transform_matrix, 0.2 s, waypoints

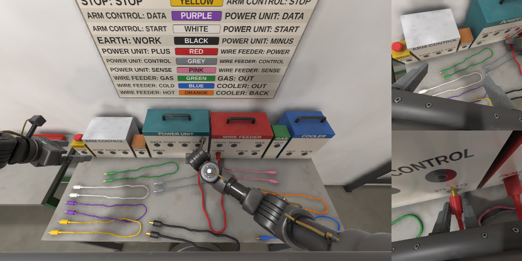R 555 -11 55, 50 0 -87, -1 -100 -1, 23. L 440 416 315, 50 -28 -82, -48 -88 0, 110. Base. Head 0 51. Camera 125 0 820, 62 0 -78, 0 -100 0
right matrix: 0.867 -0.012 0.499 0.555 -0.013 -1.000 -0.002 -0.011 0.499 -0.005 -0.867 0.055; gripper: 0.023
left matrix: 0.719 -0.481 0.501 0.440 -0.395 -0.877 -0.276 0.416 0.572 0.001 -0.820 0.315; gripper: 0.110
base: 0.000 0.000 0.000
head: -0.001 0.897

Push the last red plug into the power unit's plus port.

right matrix: 0.866 -0.013 0.500 0.572 -0.014 -1.000 -0.002 -0.012 0.500 -0.006 -0.866 0.055; gripper: 0.000
left matrix: 0.719 -0.481 0.501 0.440 -0.394 -0.877 -0.276 0.415 0.572 0.001 -0.820 0.315
